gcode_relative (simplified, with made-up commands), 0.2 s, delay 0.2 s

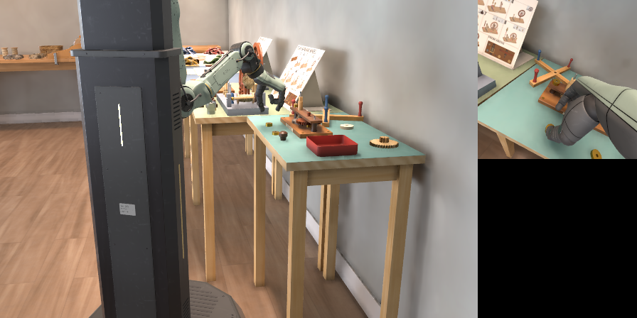R 539 -241 873, 25 11 -96, 42 -91 0, 25, tips 19 26 149, 20 87 150, 8 52 90, -14 49 80. Base. Camera -1243 -601 1216, 92 25 -29, 26 -97 -1

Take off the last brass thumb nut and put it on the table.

G91 G1 X3.5 Y0.4 Z5.9 A-2.1 B5.0 C-0.2 S25.0
